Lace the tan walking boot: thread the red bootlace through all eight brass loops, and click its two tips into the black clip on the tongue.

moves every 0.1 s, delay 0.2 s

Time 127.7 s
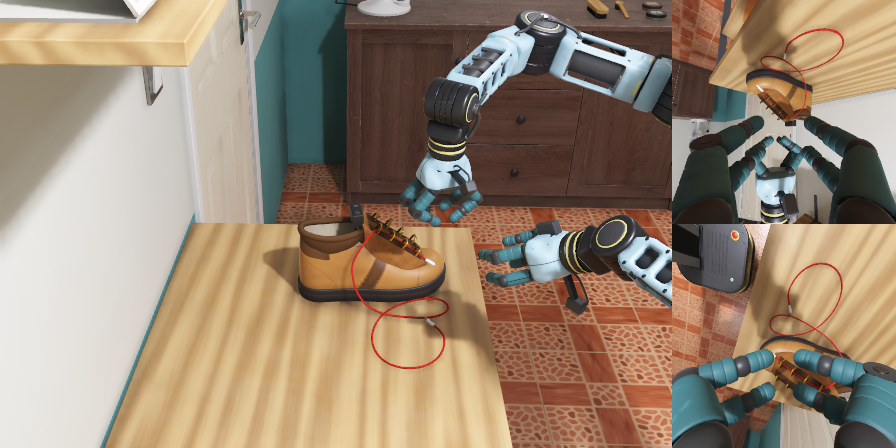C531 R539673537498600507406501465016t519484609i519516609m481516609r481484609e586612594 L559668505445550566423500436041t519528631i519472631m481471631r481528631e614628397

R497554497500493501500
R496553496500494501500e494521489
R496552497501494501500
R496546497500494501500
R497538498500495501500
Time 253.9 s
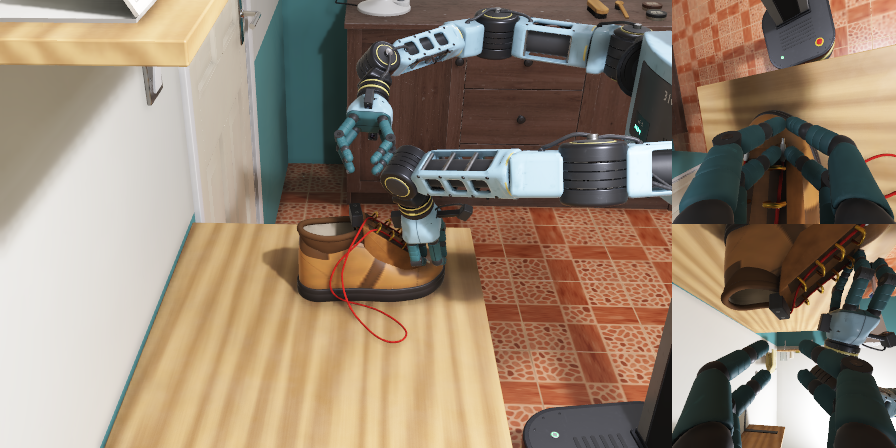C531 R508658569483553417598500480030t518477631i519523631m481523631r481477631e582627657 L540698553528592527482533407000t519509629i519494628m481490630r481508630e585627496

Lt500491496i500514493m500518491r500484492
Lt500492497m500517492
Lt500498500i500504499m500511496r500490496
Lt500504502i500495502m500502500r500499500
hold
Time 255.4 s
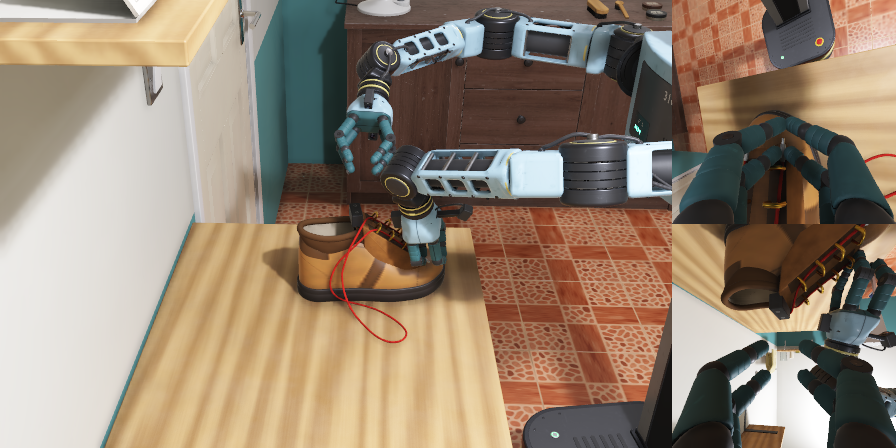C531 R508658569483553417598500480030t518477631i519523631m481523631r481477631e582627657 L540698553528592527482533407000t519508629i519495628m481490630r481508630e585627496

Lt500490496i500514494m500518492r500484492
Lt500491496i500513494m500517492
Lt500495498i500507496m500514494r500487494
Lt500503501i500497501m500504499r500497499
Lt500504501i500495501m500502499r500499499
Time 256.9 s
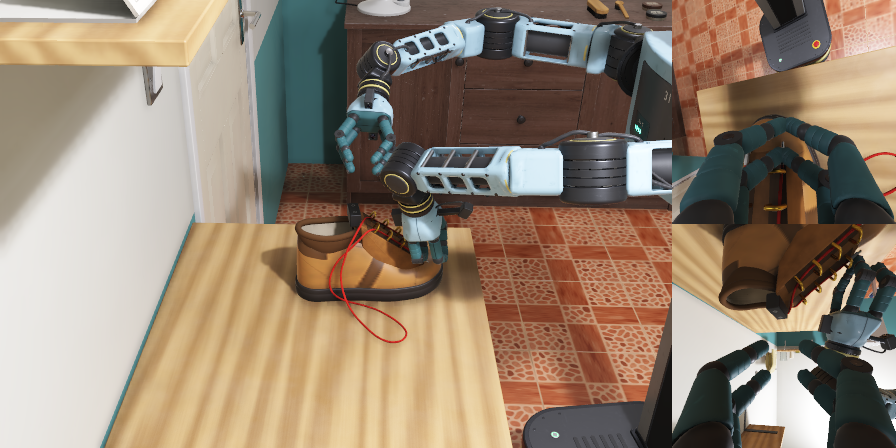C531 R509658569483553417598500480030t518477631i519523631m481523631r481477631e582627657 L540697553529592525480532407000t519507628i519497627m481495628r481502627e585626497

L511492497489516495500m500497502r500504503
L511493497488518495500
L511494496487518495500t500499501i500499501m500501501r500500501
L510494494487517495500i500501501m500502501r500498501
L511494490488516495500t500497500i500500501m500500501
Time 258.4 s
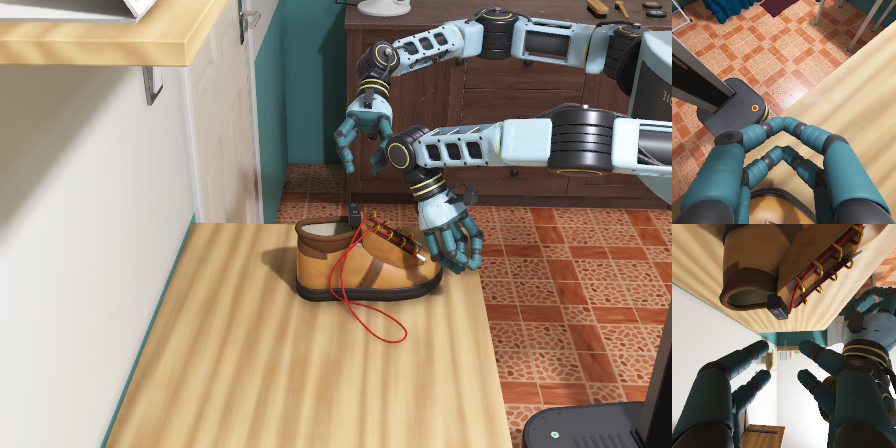C531 R508658570483553417598500480030t518477631i519523631m481523631r481477631e582627657 L552691534542582461429503429000t519503629i519494629m481494630r481503630e585621508

L535494459497503498500t500503501i500499500m500501499r500499499
L535493459497503498500t500503501m500501499r500499499
L535493459498503498500i500499500r500499499
L534494459498503498500t500502501i500498502m500499501r500503501
L534494460497502498500t500500501
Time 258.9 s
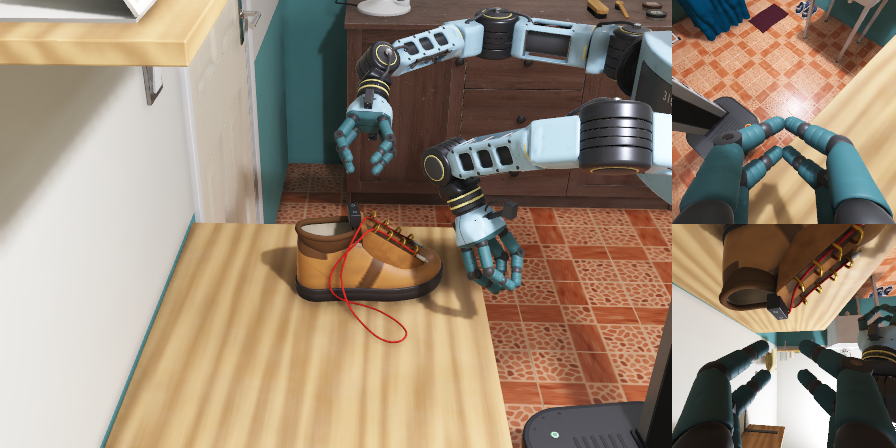C531 R508658569483553417598500480030t518477631i519523631m481523631r481477631e582627657 L566688516540579455425501434000t519508630i519493629m481492630r481505630e590611489

L532495463497502499500i500500502
L526495471498502499500t500498500i500502500m500501500r500501500
L518497480t500497500i500503500m500502500r500499500
L510498489499501499500t500497500i500503500m500501500r500501500
Lt500492496i500514493m500513493r500486493
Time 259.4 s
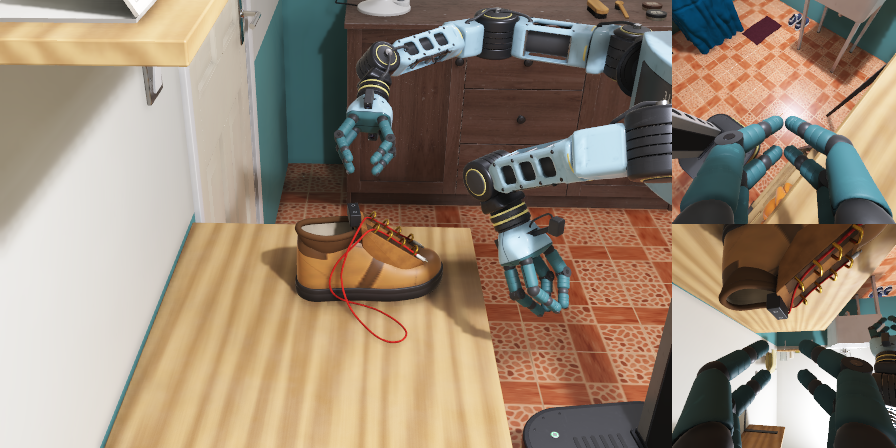C531 R508658569483553417598500480030t518477631i519523631m481523631r481477631e582627657 L578686500539578450422500437001t519509631i519492631m481491631r481508631e599606473

Lt500482488i500530480m500528481r500471480
Lt500478485i500535473m500533475r500466474
Lt500485491i500526482m500524484r500475483
Lt500492495i500517489m500515491r500484490
Lt500498499i500507496m500505497r500494497
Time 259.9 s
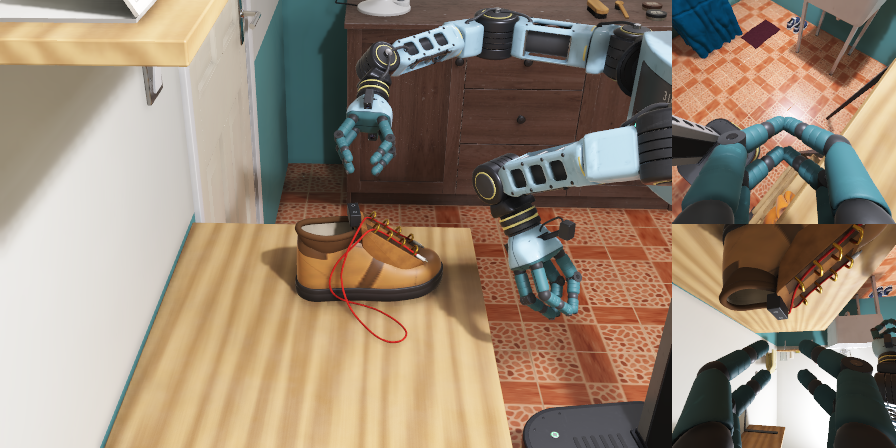C531 R508658569483553417598500480030t518477631i519523631m481523631r481477631e582627657 L581685496539577449421500438000t519505629i519495630m481495629r481505629e601605471

L501499500501501499500t500502501i500501499m500499500r500500499
L501499500504508495500t500504501i500497500m500496500r500503500
L501500500509517489500t500509501i500491501m500491501r500509501
L501500500516530481500t500511501i500487501m500488501r500513501
L501500500521539475500
L501500500521540474500m500495501r500507501
L501499500519535477500t500501500i500498500r500502500
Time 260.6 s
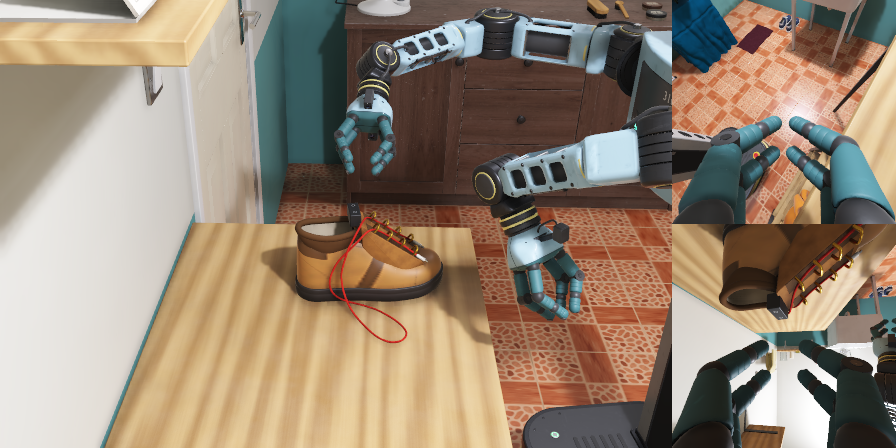C531 R508658569483553417598500480030t518477631i519523631m481523631r481477631e582627657 L581685496540577449412515454011t519515631i519488631m481486630r481513630e601606470

L499499503514525485500t500499500
L497499507510515492500i500501500m500501500r500499500e497500504
L493500514509511495500
L489500520511511496500t500499500
L485500525514513495500m500501500
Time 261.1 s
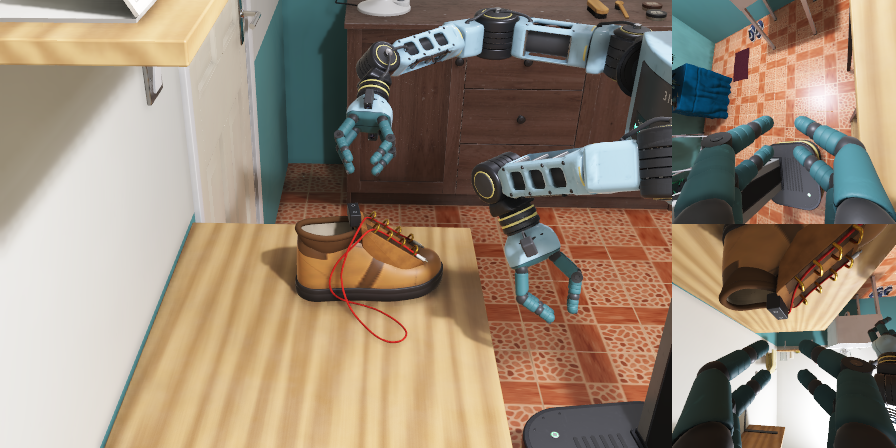C531 R508658569483553417598500480030t518477631i519523631m481523631r481477631e582627657 L581685497539577450412548506020t519518631i519482631m481481631r481518631e601609469

L484500527516515495500i500501500m500501500r500499500
L483500528516515495500t500499500m500502500
L484500529516516495500
L484499529516516496500m500501500
L484500529516516496500
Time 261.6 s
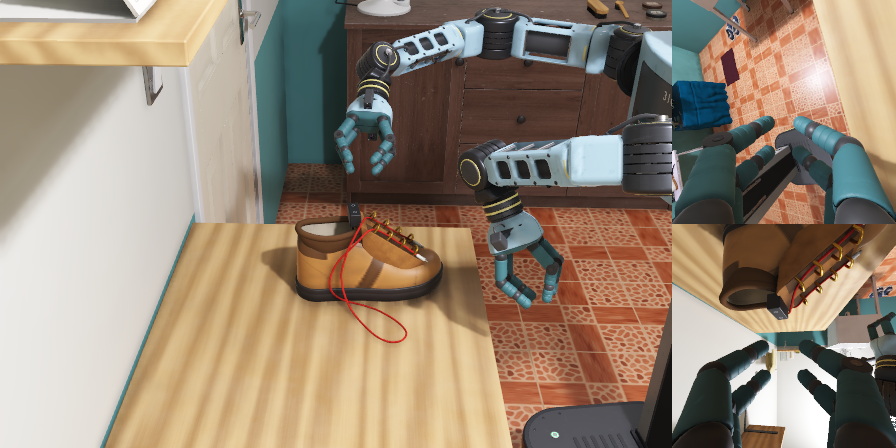C531 R508658569483553417598500480030t518477631i519523631m481523631r481477631e582627657 L575686506537583458419551529018t519517631i519483631m481482631r481517631e597611473

L484500528516516497500
L484500528516517498500
L484500528516517499500
L484500528515517499500
L483500528515517499500
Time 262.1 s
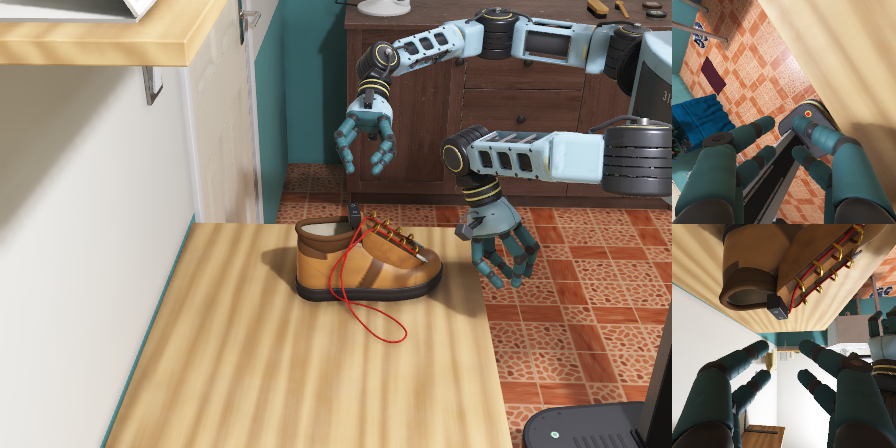C531 R508658569483553417598500480030t518477631i519523631m481523631r481477631e582627657 L567686521534589470436545562017t519516631i519483631m481483631r481517631e593614479

L483500528515517499500
L484500528515518500500
L484500528515518501500
L484500528514518502500
L484500528514518502500
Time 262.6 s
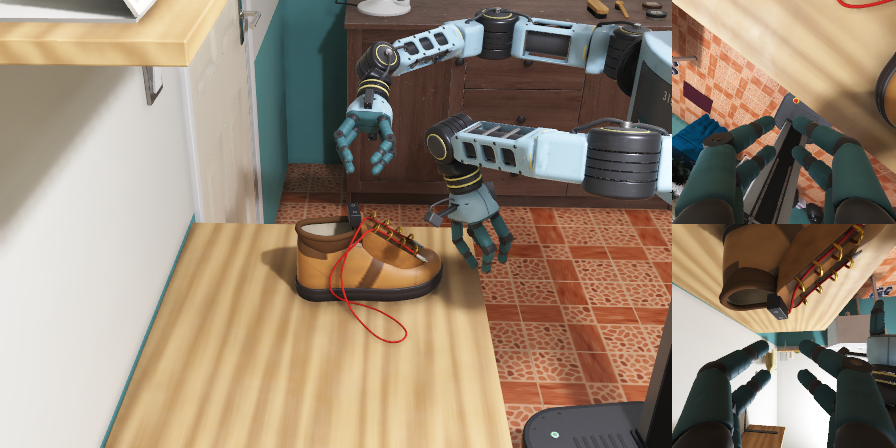C531 R508658569483553417598500480030t518477631i519523631m481523631r481477631e582627657 L559686534531594483457530585017t519516631i519483631m481483631r481517631e590617485

L484501528514518502500
L483503527514518502500
L483507523514518503500
L483511520514518503500
L483515517513518504500
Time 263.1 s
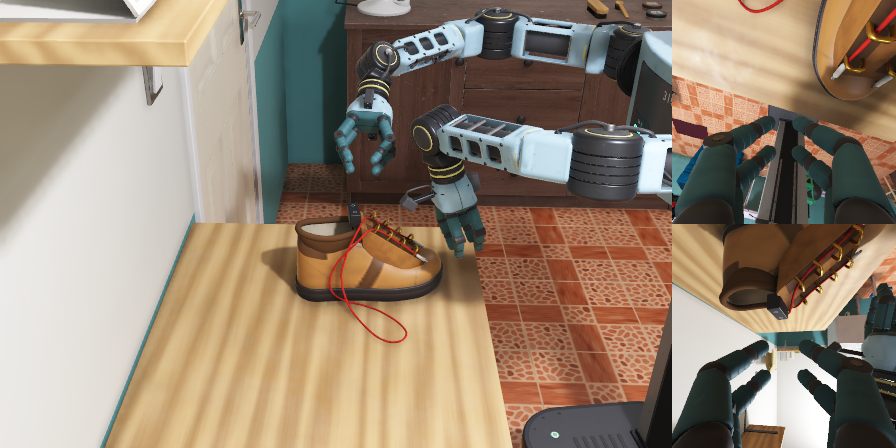C531 R508658569483553417598500480030t518477631i519523631m481523631r481477631e582627657 L551687547526596495483510598017t519516631i519483631m481483631r481517631e587621492

L484518514512517504500
L487515511509513504500
L491511507507509504500
L496506503
hold
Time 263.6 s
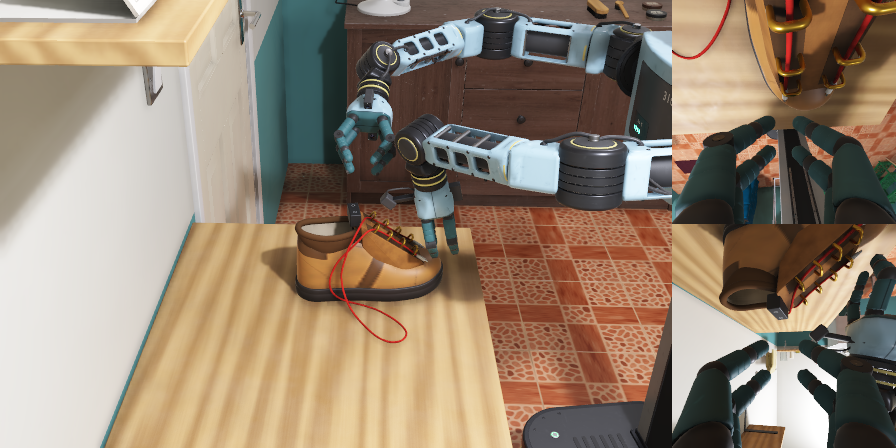C531 R508658569483553417598500480030t518477631i519523631m481523631r481477631e582627657 L544693555523597507509491599017t519516631i519483631m481483631r481517631e585628497

hold
hold
L501499500500500500500
hold
hold
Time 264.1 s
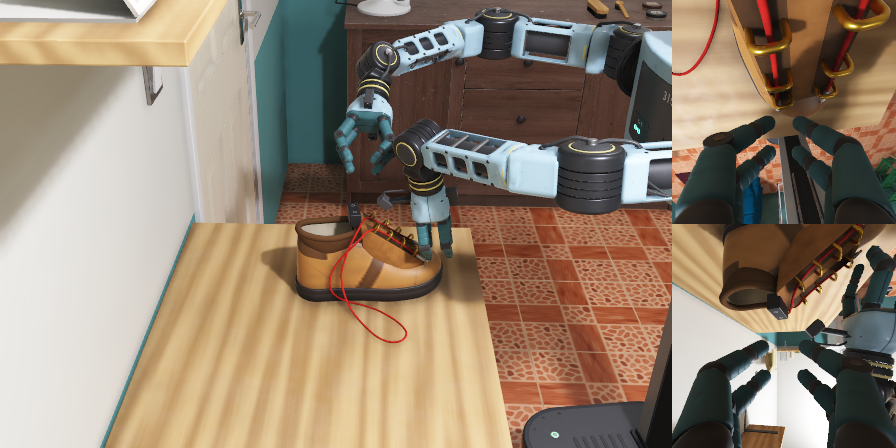C531 R508658569483553417598500480030t518477631i519523631m481523631r481477631e582627657 L542694556521597509513488598017t519516631i519483631m481483631r481517631e585629497

hold
L499502498502501500500t500499500i500502500m500502500r500498500
L497505497503503500500t500497499i500505498m500505498r500495499
L494508496505504500500t500499500i500502500m500501500r500498500
L493510496505504500500t500497499i500506498m500505498r500495498
L494509497t500500501i500499501m500499501r500501501
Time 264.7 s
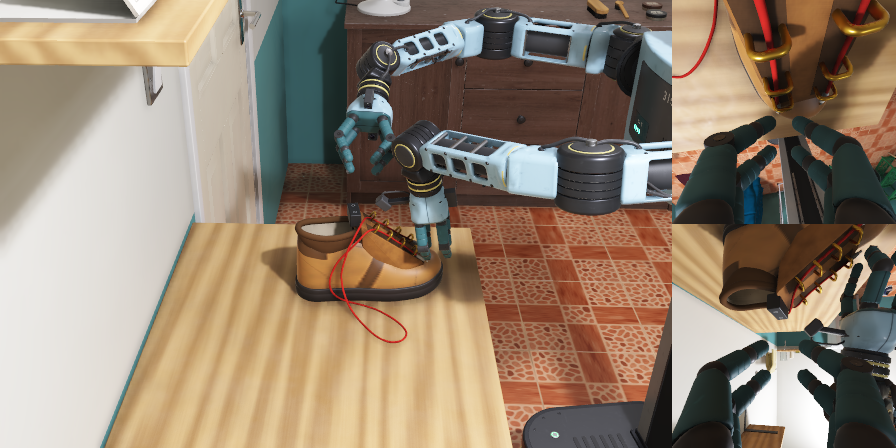C531 R508658569483553417598500480030t518477631i519523631m481523631r481477631e582627657 L542695556522597510514486598015t519515631i519485631m481485631r481515631e585630498

L496506498
L499503499501501501500
Lt500501500
hold
hold
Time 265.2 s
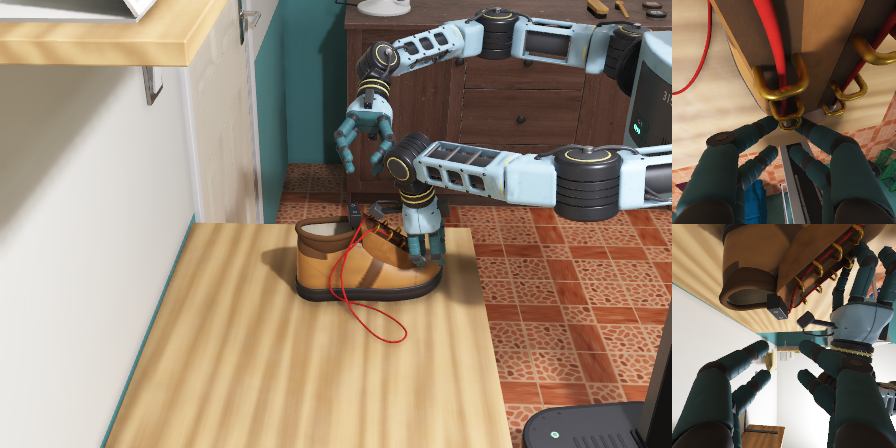C531 R508658569483553417598500480030t518477631i519523631m481523631r481477631e582627657 L539698555522596514518482597013t518515631i519486631m481486631r481515631e585632498

hold
L500500498503502500500t501500500i500501500m500501500r500498500
L499500497506504500500t501496499i500506498m500506498r500493498
L499501495510507500500t500492497i500512495m500512495r500487495
L499501494512509500500t500487495i500518492m500518492r500482492
L499501495509507500500t500488495i500518492m500515493r500485493
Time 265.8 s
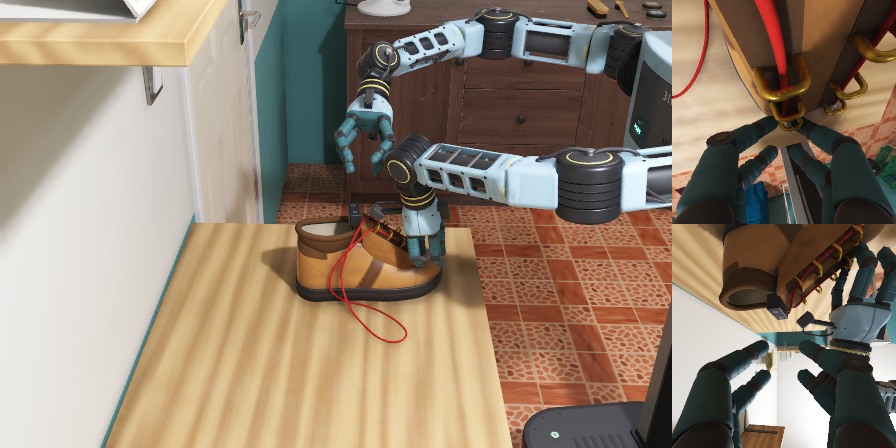C531 R508658569483553417598500480030t518477631i519523631m481523631r481477631e582627657 L539699555523596517521478595012t518515631i519486631m481487631r481513631e585633497

Lt501490496
Lt501491497i500513494m500511495r500489495
Lt501492497i500512495m500510496r500490495
Lt501491497i500513494m500511495r500489495
Lt500491496i500514493m500512494r500488494
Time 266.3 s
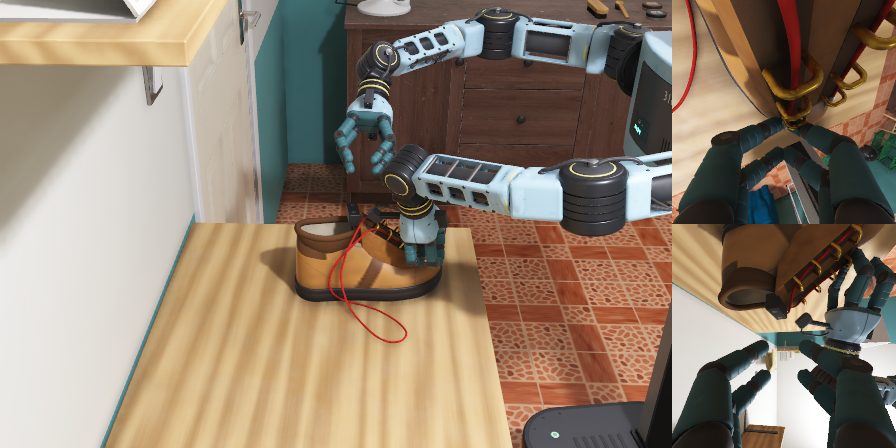C531 R508658569483553417598500480030t518477631i519523631m481523631r481477631e582627657 L538699553525594525529468590002t518510629i519492629m481494628r481506628e586635494

Lt500490496i500515493m500513494
Lr500487494
hold
hold
L502500499
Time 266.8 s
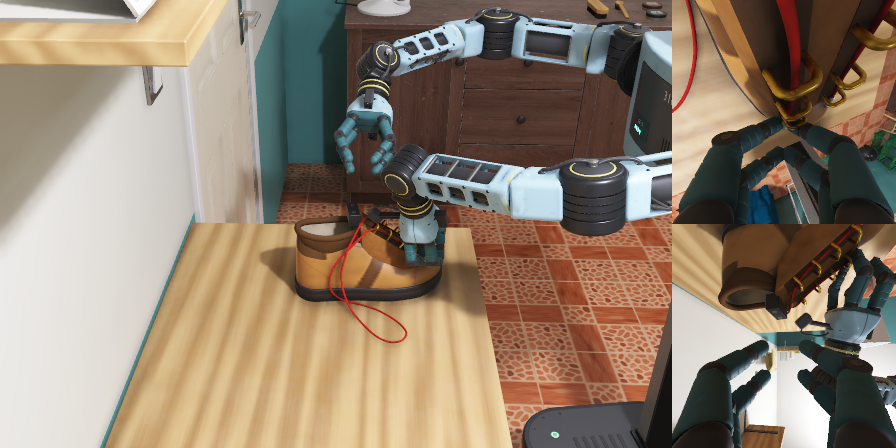C531 R508658569483553417598500480030t518477631i519523631m481523631r481477631e582627657 L538699553525594525529468590002t518510630i519492629m481495629r481506629e586635494

L503498499
L505496498
L507495498t501492497i500512494m500510495r500490495
L507495498t501496499i500507497m500504498r500495498
L506496498t500497499i500505498m500503499r500497499e500496498
Lm500503499e499495501
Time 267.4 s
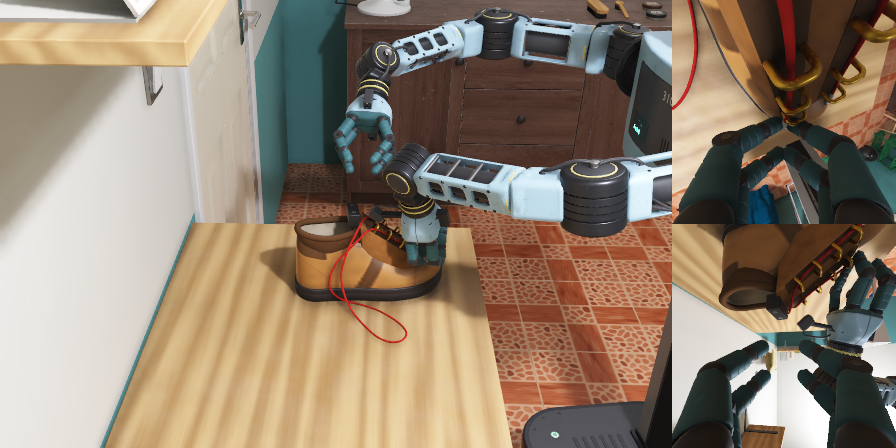C531 R508658569483553417598500480030t518477631i519523631m481523631r481477631e582627657 L539698553525594525529468590001t518510630i519492629m481494629r481506629e586635492

hold
hold
hold
hold
L501499501498498500500
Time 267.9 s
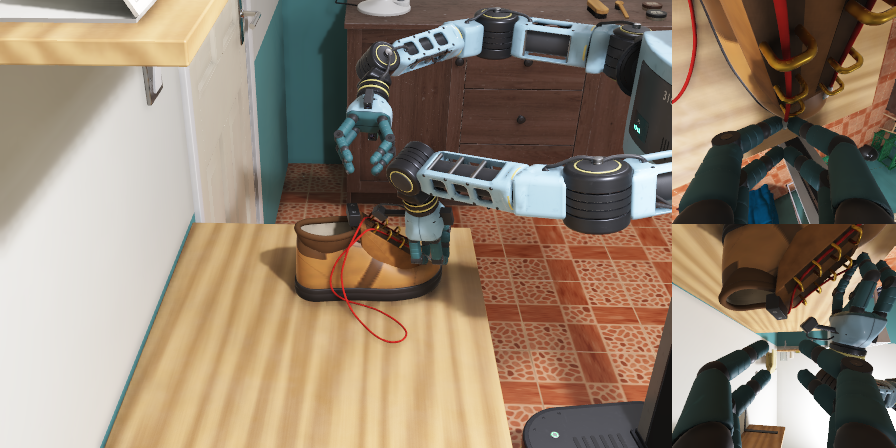C531 R508658569483553417598500480030t518477631i519523631m481523631r481477631e582627657 L540697553525594525528468590003t518510630i519492630m481493629r481506629e587633491

L501500503495496500500
L501500505492494500500
L501501506489492500500
L501500506490493501500
L501500504493495501500
hold
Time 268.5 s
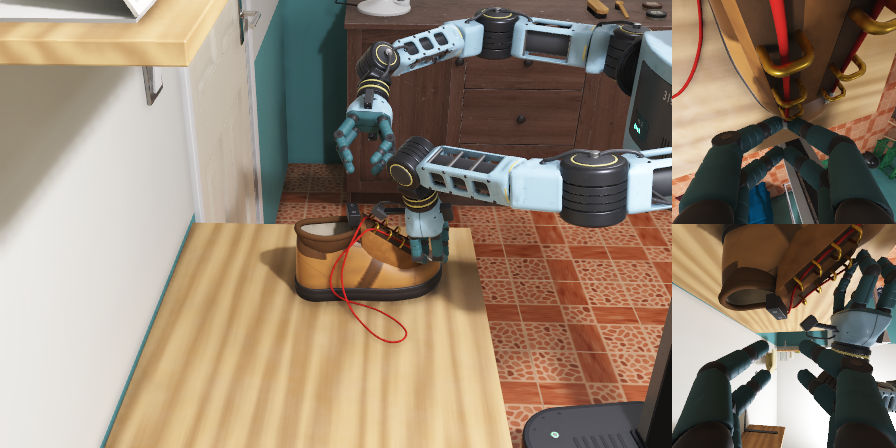C531 R508658569483553417598500480030t518477631i519523631m481523631r481477631e582627657 L540698554523595519522476594003t518510630i519492630m481493629r481506629e586632495

L501500500499499500500
hold
hold
hold
L504500500
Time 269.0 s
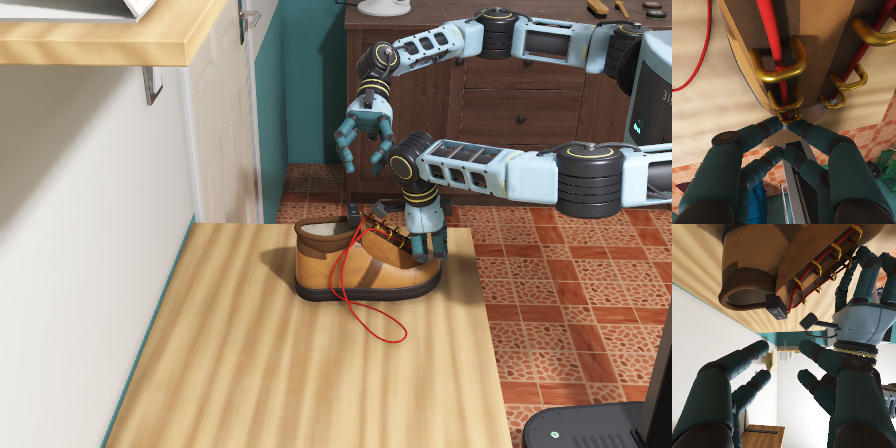C531 R508658569483553417598500480030t518477631i519523631m481523631r481477631e582627657 L540698555522597514518482597003t518510630i519492630m481493629r481506629e585631497

L506502499499500500500
L510504499499499500500
L513505500499499500500
L515506500498498500500
L515505499497498500500
L513505499
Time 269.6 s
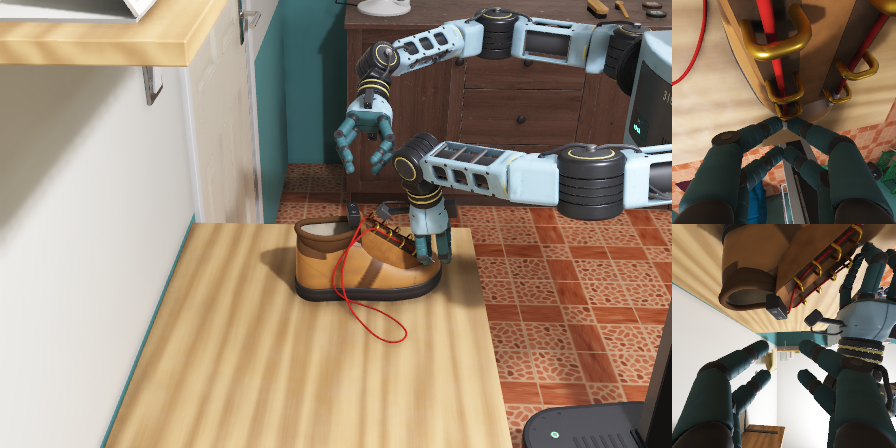C531 R508658569483553417598500480030t518477631i519523631m481523631r481477631e582627657 L543699555522597513518483597003t518510630i519492630m481493629r481506629e585631496

L510503499498499500500
L506502499499499500500
hold
hold
hold
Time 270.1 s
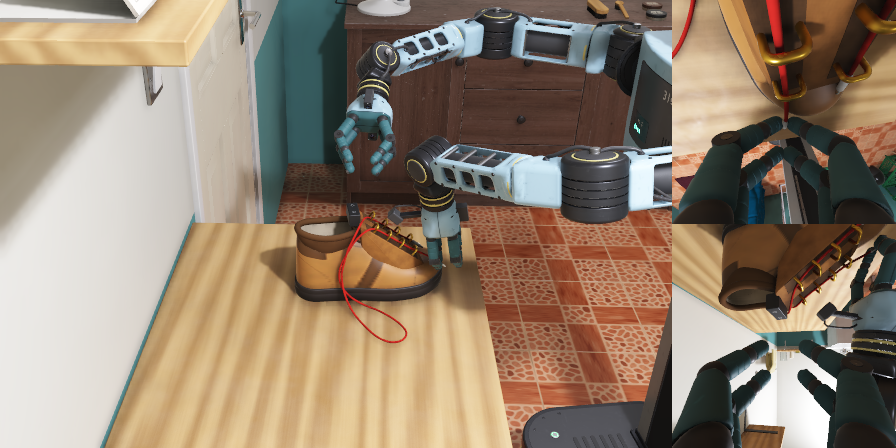C531 R508658569483553417598500480030t518477631i519523631m481523631r481477631e582627657 L547701555521597510515486598003t518510630i519492630m481493629r481506629e586630493

Lt500495498i501506498m500505498r500496498
hold
hold
L504499497499501501500
L506498494498503502500
L511497489495506504500
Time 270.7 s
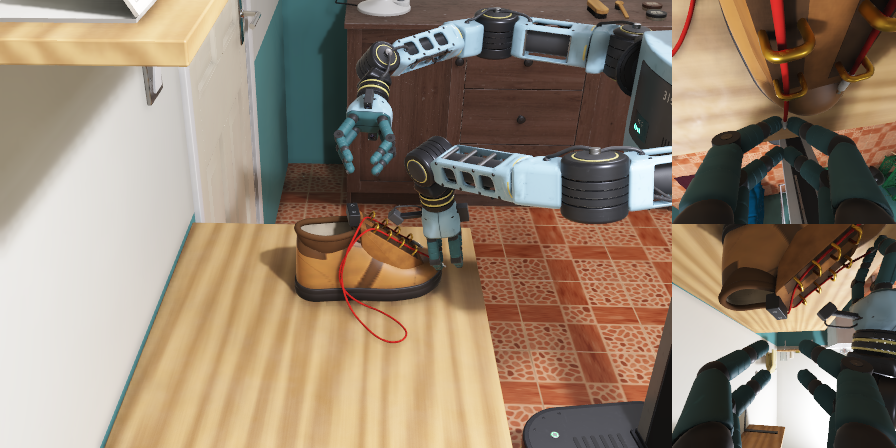C531 R508658569483553417598500480030t518477631i519523631m481523631r481477631e582627657 L547701555521597510515487598003t518510630i519491630m481494629r481506629e586631493

L514497485494509505500
L517495480493511506500
L518494476493513505500i501508497m500505498r500495498
L518491469494515502500i501508497
L517489464495517499500t500494498i501510496m500507497r500493497
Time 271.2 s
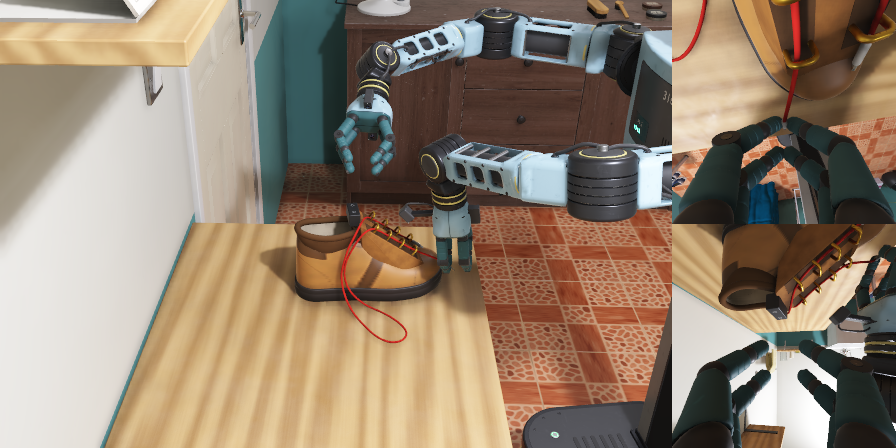C531 R508658569483553417598500480030t518477631i519523631m481523631r481477631e582627657 L551701550516599502525494597003t518510630i519491630m481494629r481506629e587627489

L517487460497519497500t500492497i501512495m500509496r500491496
L517487458497519496500t500491497i501513494m500511495r500489495
L518487457497519495500t500490496i501515493m500512494r500487494
L520487456497517495500t500489495i501517491m500514493r500486492
L523488456497514494500i501517492
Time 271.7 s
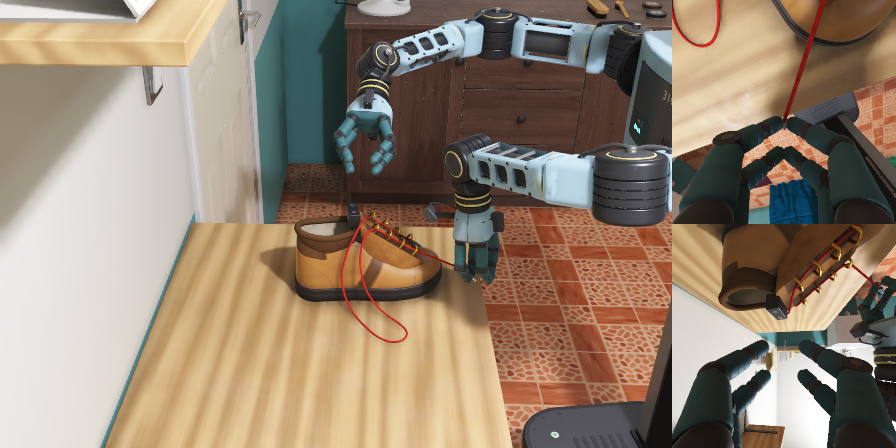C531 R508658569483553417598500480030t518477631i519523631m481523631r481477631e582627657 L558697536514599493547500589002t518510630i519492630m481494629r481506629e592623477

L527489456496512495500i501517492
L528490456496510495500i501517491e525492473
L529490456496509495500
L527490459496508495500
L524491464496507495500
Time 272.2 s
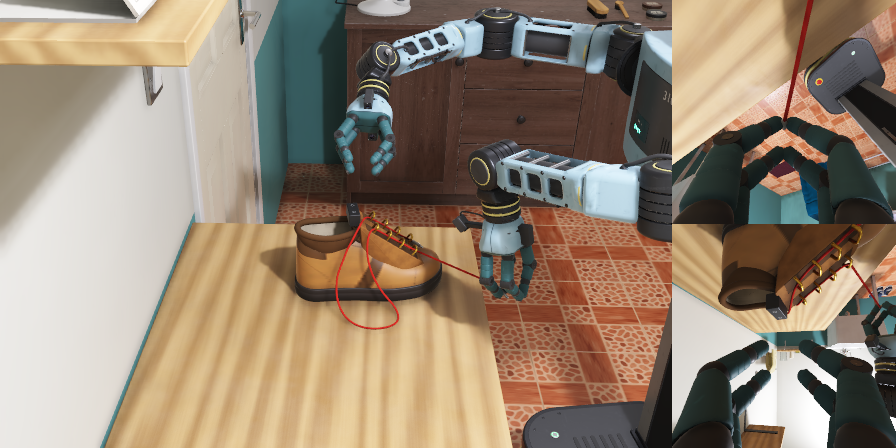C531 R508658569483553417598500480030t518477631i519523631m481523631r481477631e582627657 L568691514517597484567501574001t518509630i519492630m481494629r481505629e602620463

L518494474497505496500
L511496485
L505498493t500492496i501514493m500511494r500489494
Lt500495498i501508496m500505498r500495498
Lt500497498i501506497m500503498r500497498
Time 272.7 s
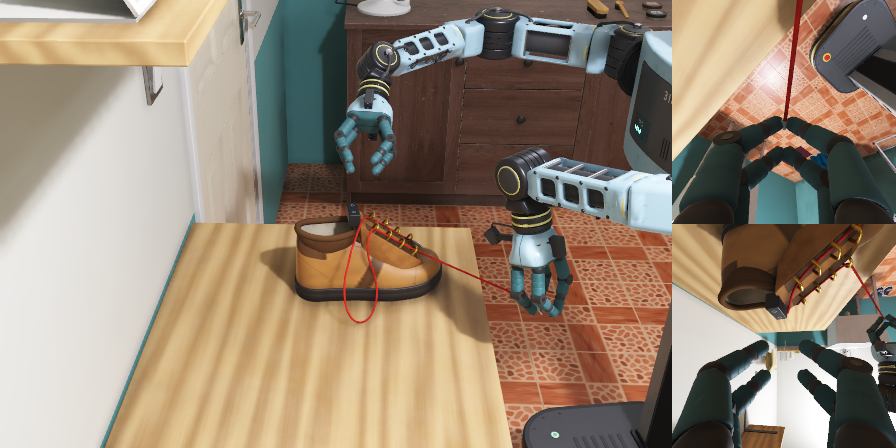C531 R508658569483553417598500480030t518477631i519523631m481523631r481477631e582627657 L577688500521595478573500568001t518509630i519492630m481494629r481505629e613619454

Li501506497
L502500500t500496499i501507497r500496498
L502500500500501500500i501507497
Li501507498m500504499
Li501507497
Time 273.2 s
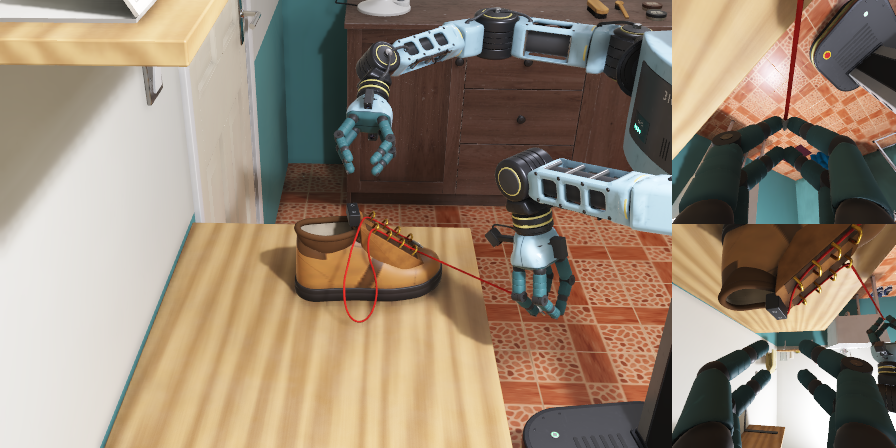C531 R508658569483553417598500480030t518477631i519523631m481523631r481477631e582627657 L577688499521595477574500568002t518510630i519492630m481494629r481506629e613619454

Li501507497
Li501507497
Li501507497
Li501507497
Li501507497
Li501507497
L500499502500499501500i501507497
R501499501 L498498506501498503500i501507497
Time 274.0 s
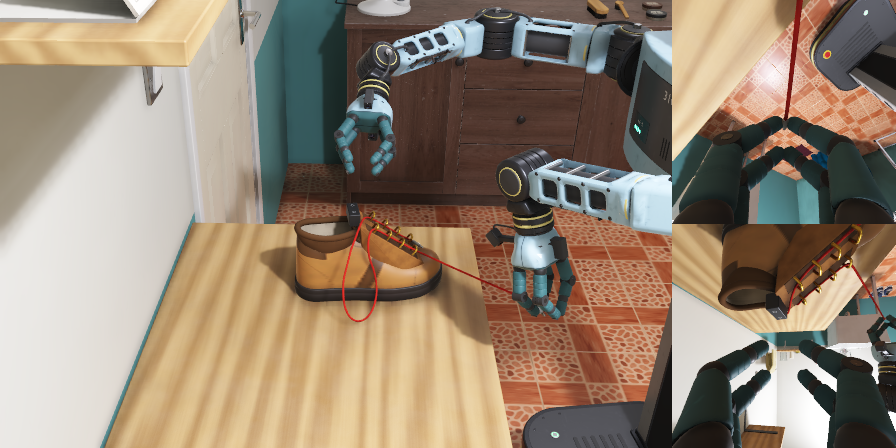C531 R508658569483553417598500480030t518477631i519523631m481523631r481477631e582627657 L577688499521595477574500567002t518510631i519492630m481494629r481507629e613619454

R500499502499500500500 L495496514503497505500i501507497
R499499504497499500500 L491492524506495509500i501507497
R499500506496498501500 L487490533508493513500i501507497
R499500507496498501500 L485488540510491516500t500495498i501507497m500505498r500495498
R499499507496498501500 L483488543511491517500t500494497i501509496m500507497r500493497
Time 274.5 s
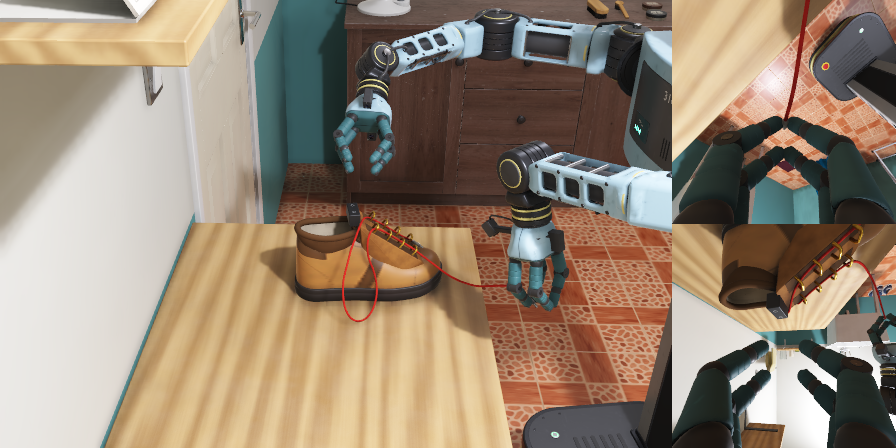C531 R508658570484551416598500481030t518477631i519523631m481523631r481477631e582628657 L575686505515597482571502571002t518510631i519492630m481494629r481507629e612618454

R499499507496498501500 L483488544511490518500t500493497i501511495m500508496r500491496e491493509
R499499506496498501500 L483488543511490518500t500492496i501513494m500510495r500489495
R499499506496498500500 L482487543511490518500t500491496i501515492m500512494r500488494
R499499506496498500500 L480486542512491517500t500490495i501517491m500514493r500486493
R499499506496498501500 L476486539512491517500i501517491
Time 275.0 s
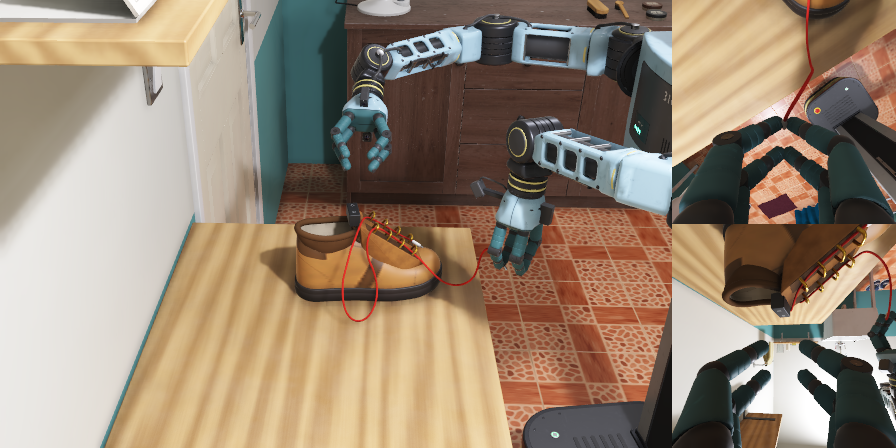C531 R507658573486546412599500484030t518477631i519523631m481523631r481477631e583631657 L567681524491600498559507581002t518509630i519492630m481494629r481506629e608616458

R499499506496499501500 L472485536512491518500i501517492
R499499504497499501500 L469484534511490518500i501517492
R500498503 L467483533511490518500i501517491
R501499501 L465483532511490518500i501517491
L464484530511491518500i502517491
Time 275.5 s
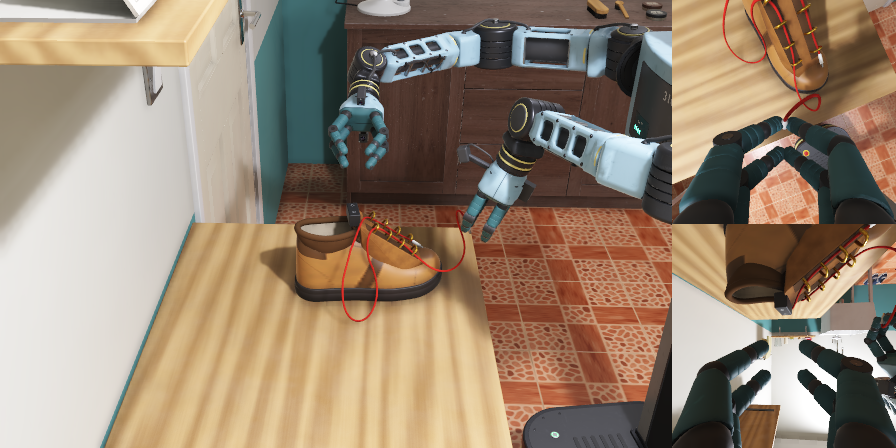C531 R506657575487541410599500486030t518477631i519523631m481523631r481477631e583634658 L556676540468594511546506588001t518509630i519492630m481495629r481506629e603615464

L462485527510492517500i502517491e486499519
L460487521509493515500i502517491e487501518
L455489514507494512500i502517491e488502517
L452492508505495509500i502517491
L451494504504496507500i502517491
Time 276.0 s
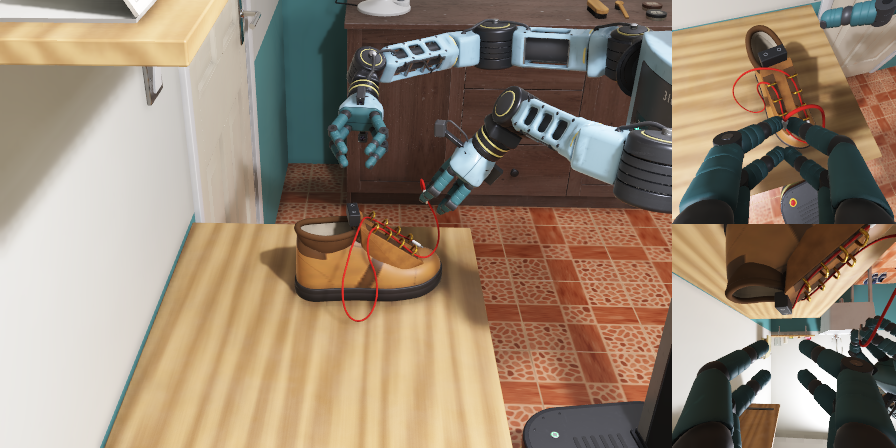C531 R506657575488541410599500487030t518477631i519523631m481523631r481477631e583634657 L537668554444581518532501595001t518509630i519492630m481495629r481506629e597614472

L453495502504497507500i502517491
L458497501i502517491
L465500499502499504500i502517491
L471502499i502517491
L477503498i502517491
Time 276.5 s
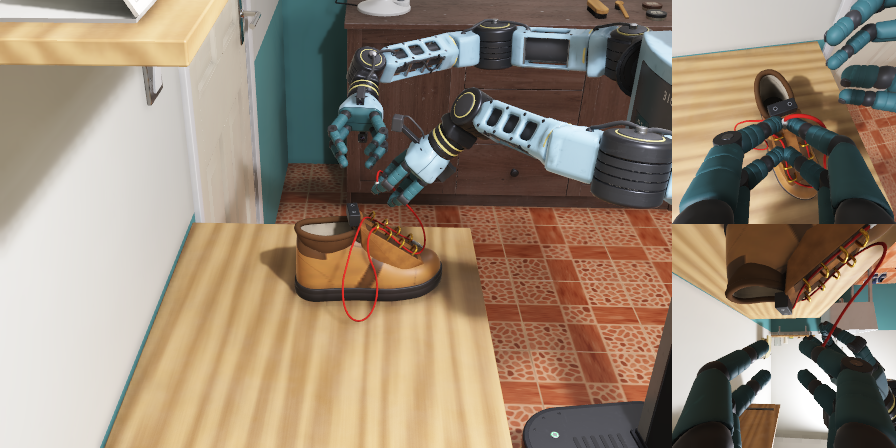C531 R506657575488541410599500487030t518477631i519523631m481523631r481477631e583634657 L516666556436574520527498596001t518509630i519492630m481495629r481506629e592617480

L484503498
L491502498
Lt501492497i500513494m500510495r500490495
Lt501496499i500507497m500504498r500495498
L501499499i500506497r500496498
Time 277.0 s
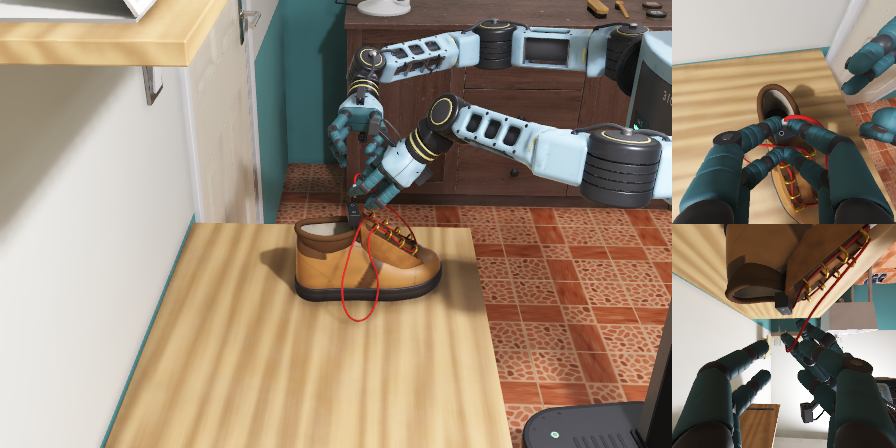C531 R506657576488541410599500487030t518477631i519523631m481523631r481477631e583634658 L508668556435573520527497596001t518509630i519492630m481495629r481506629e590619484

hold
Li500507497
Lr500495498
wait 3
L502503499
L502507499
L502512498
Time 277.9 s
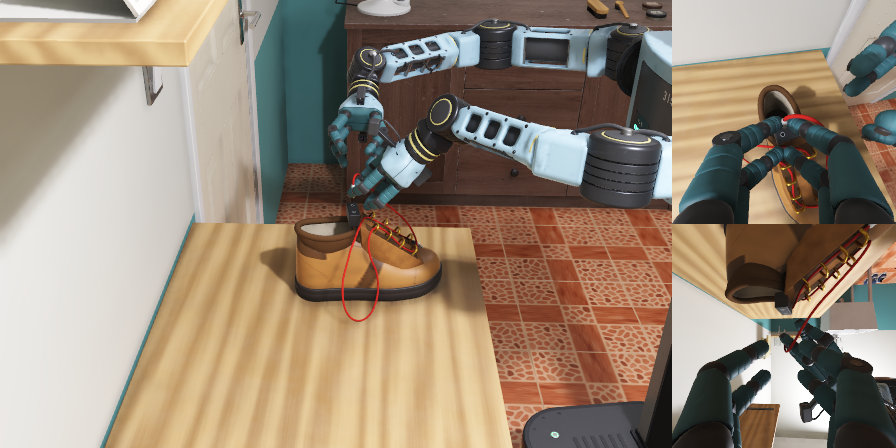C531 R506657575488541409599500487030t518477631i519523631m481523631r481477631e583634657 L508668556435573520527498596002t519510630i519491630m481494629r481506629e590619484

L502514498
L502513498
L502510499
hold
L501503500
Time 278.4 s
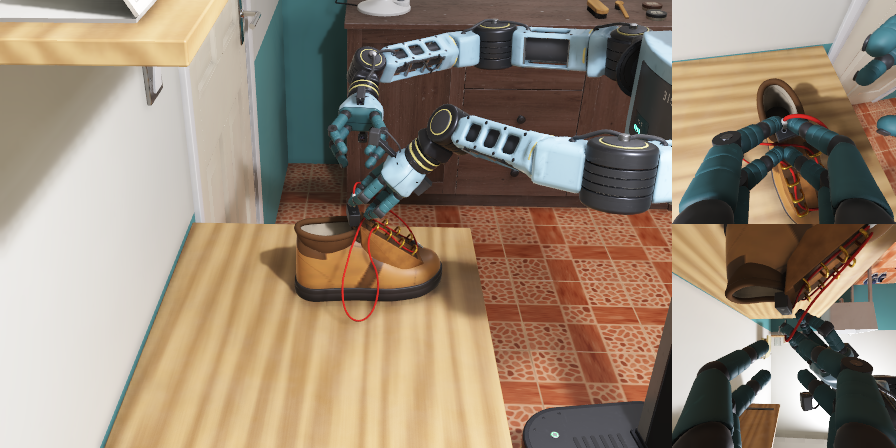C531 R506657575488541410599500487030t518477631i519523631m481523631r481477631e583634657 L508673556435573520527497596002t519510630i519491630m481494629r481506629e589621483

hold
hold
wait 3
L502500499
L502501499
hold
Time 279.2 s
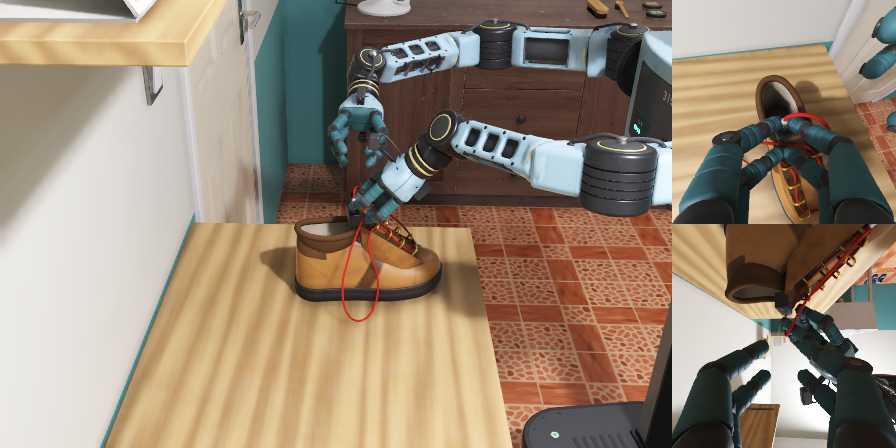C531 R506657575488541410599500487030t518477631i519523631m481523631r481477631e583634658 L508674556435573520527498596002t519510630i519491630m481494629r481506629e589622484

hold
hold
hold
Lt500492497i500512495m500510496r500490496
Lt500488495i500518491m500515492r500484492
L501501499t500488494i500519490m500516491
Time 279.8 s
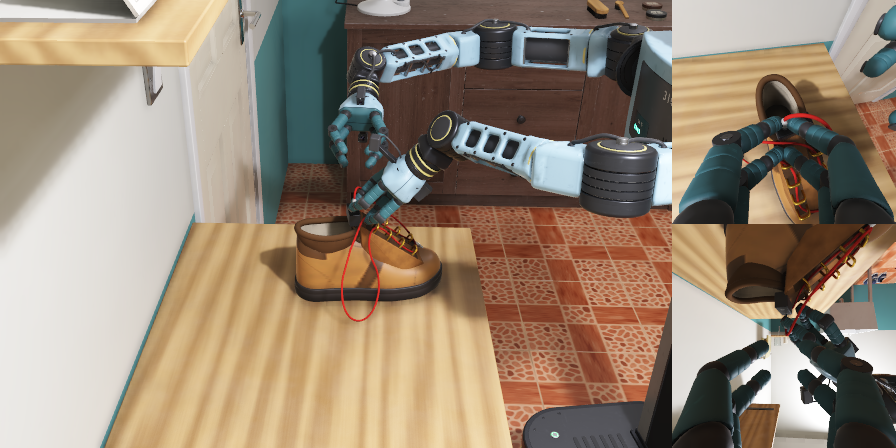C531 R506657575488541410599500487030t518477631i519523631m481523631r481477631e583634657 L508675556435573520527497596002t519510630i519491630m481494629r481506629e589622483

L501502499i500519490r500484491
L501503499
L501503500t500487494i500521488m500518490r500482490
Lt499484492i500525485m500522487r500478487
L501502500t499482490i500529481m500525483r500475483
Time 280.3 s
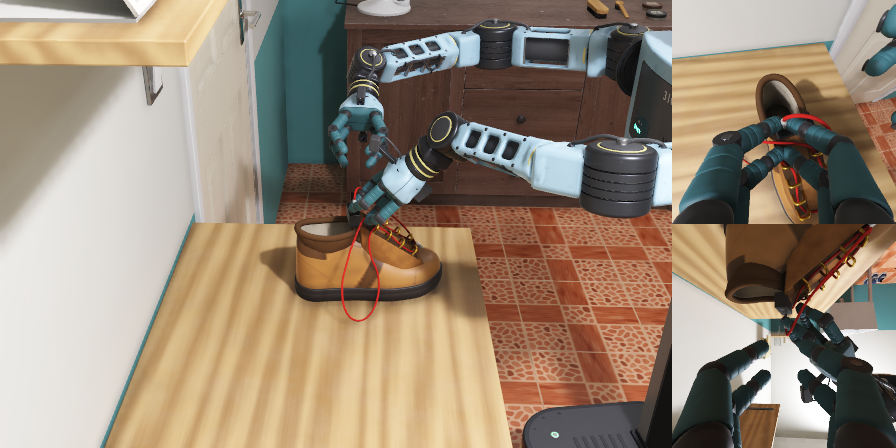C531 R506657576488541409599500487030t518477631i519523631m481523631r481477631e583634657 L508675556435573520527497596001t519509630i519492630m481495629r481505629e589623483

Lt499479488i500532478m500529480r500471480
Lt500477486i500535474m500531476r500468476
Lt500475484i500538470m500534472r500466472
hold
hold
